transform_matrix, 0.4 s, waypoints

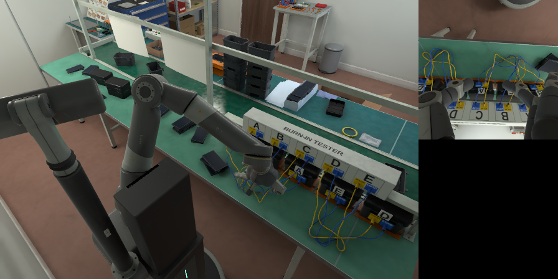R -232 -410 1015, 1 -38 -93, 100 3 0, 59, tips 0 -42 167, 30 123 159, 0 40 169, -30 124 157. Base. Camera -519 213 1868, 51 -53 -68, -74 -67 -3
matrix: -0.028 1.000 0.012 -0.232 0.927 0.031 -0.375 -0.410 -0.375 0.001 -0.927 1.015; gripper: 0.059; thumb: 0.000 -0.042 0.167; index: 0.030 0.123 0.159; middle: 0.000 0.040 0.169; ring: -0.030 0.124 0.157
base: 0.000 0.000 0.000

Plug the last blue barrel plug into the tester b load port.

done
